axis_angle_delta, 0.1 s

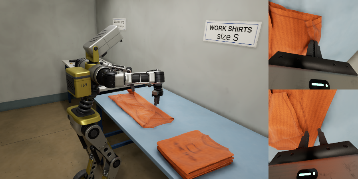R 517 -164 72, 0 0 -100, 94 34 0, 30. L 564 216 61, 25 -3 -97, 96 -12 25, 2. Base. Camera -541 -1208 724, 58 74 -34, 79 -61 2

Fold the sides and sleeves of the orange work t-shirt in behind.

right position: 0.0 0.0 0.0
left position: -0.7 0.1 -0.4; rotation: -0.10 -0.98 0.16 3.0; gripper: 0.0
base: 0.0 0.0 0.0
